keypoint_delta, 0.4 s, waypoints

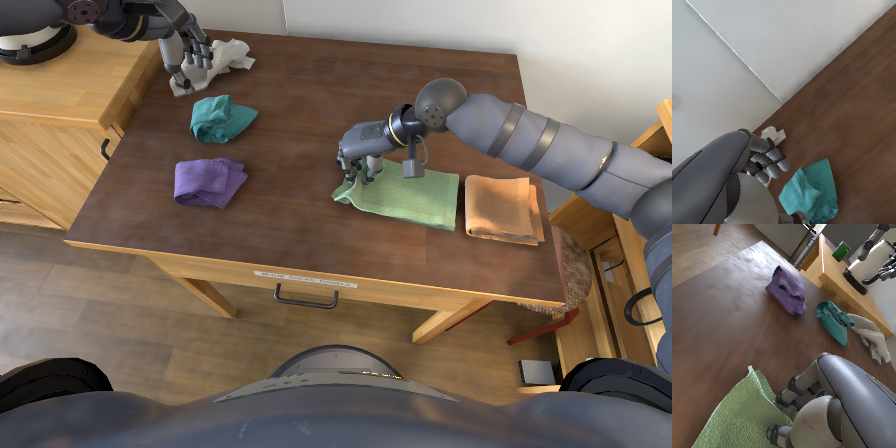R 40 528 385, -3 100 1, -97 -3 25, 9, tips 14 29 125, 21 53 126, 4 53 126, -13 48 122, -28 52 110. L -235 370 483, 2 100 5, -24 6 -97, 46, tips 15 -17 125, 21 -77 125, 4 -78 125, -13 -78 122, -27 -80 109. Base. Head 0 62. Camera 1348, 0 88 47, 100 0 0

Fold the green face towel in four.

R504504500492500501509501497t503524493i499487495m501493497r500500500l501498500 L500500500499501496501500505t500501500m500500500r500500500l500500500 B500500500
